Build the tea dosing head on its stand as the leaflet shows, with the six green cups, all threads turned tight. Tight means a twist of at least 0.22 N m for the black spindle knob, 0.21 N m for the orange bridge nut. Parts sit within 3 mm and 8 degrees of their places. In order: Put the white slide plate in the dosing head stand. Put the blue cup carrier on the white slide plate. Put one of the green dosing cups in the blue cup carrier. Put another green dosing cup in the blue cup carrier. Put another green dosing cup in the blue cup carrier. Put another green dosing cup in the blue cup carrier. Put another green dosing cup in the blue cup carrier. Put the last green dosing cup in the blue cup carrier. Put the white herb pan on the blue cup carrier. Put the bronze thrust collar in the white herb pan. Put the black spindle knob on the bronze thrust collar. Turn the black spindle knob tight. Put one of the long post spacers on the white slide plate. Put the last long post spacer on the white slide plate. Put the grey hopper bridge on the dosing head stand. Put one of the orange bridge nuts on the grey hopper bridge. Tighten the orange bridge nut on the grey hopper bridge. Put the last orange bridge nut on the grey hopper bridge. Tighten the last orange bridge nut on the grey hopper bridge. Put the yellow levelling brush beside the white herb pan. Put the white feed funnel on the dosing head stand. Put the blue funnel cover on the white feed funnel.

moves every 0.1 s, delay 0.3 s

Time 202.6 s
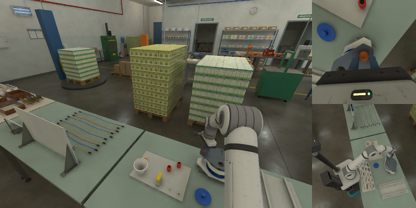C529 R581673402500600499499501600028e563559330

R500500500500555500500
R500500500500555500500
R500500500500555500500
R500500500500551500500
R500500500500532500500
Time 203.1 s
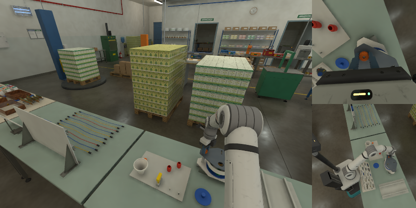C529 R581673402500600500590501543028e563559330

R500500500500512500500
hold
hold
R500500500500500500510
R500500500500500500507
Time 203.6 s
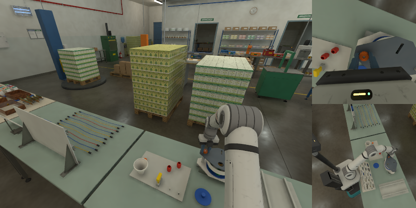C529 R581673402500600500600500495028e563559329

hold
hold
R500500500500496500500
R500500500500477500500
R500500499500457500500
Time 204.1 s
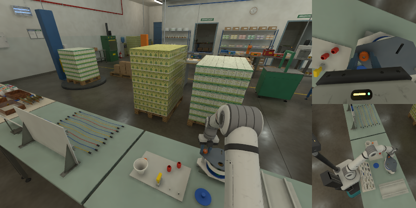C529 R581673402500600500600500495035e563559329

R500500499500447500500
R500499500500445500500
R500499500500445500500
R500500500500445500500
R500500500500445500500
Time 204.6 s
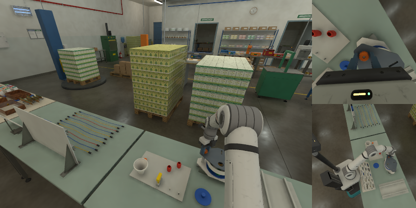C529 R581673402500600500583500556035e563559330

R500500500500446500500
R500500499500446500500
R500500499500445500500
R500499500500445500500
R500499500500445500500
